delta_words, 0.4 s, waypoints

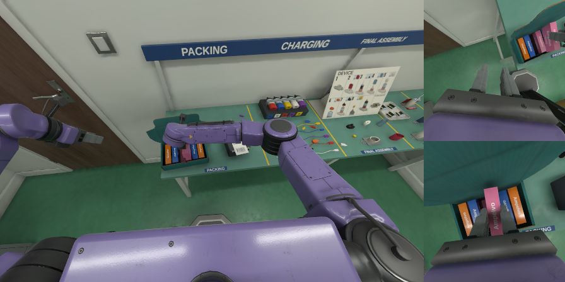R -134 595 386, -3 89 45, 100 0 8, 29. L -441 439 299, 15 91 40, 93 0 -36, 30. Base. Camera 742, 0 84 55, 100 0 0

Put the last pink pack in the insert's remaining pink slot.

R left 39 down 20 near 4 ccw 7 close 4 L right 0 B500500500
